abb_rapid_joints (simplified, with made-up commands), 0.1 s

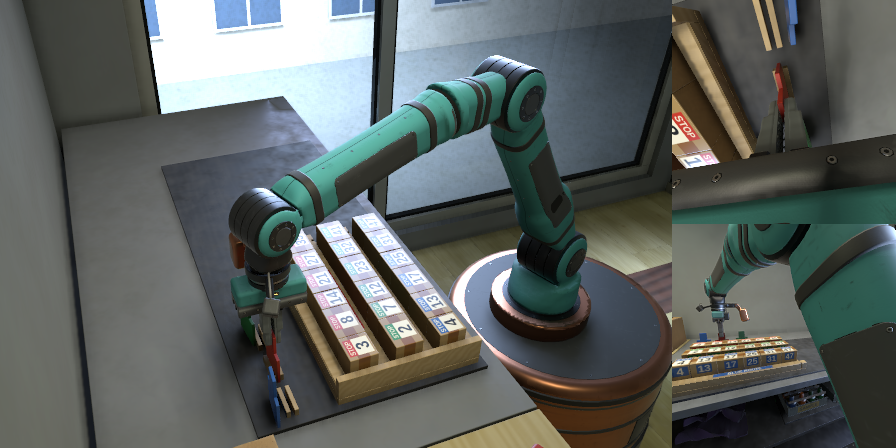R joints -37 27 73 0 79 109, 741 527 91, 1 0 -100, 95 32 1, 4. Camera 676 1324 852, -4 -83 -56, -100 5 0
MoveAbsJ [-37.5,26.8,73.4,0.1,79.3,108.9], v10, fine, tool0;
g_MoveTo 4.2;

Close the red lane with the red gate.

MoveAbsJ [-37.4,26.6,72.3,0.2,80.8,109.0], v50, fine, tool0;
g_MoveTo 0.0;
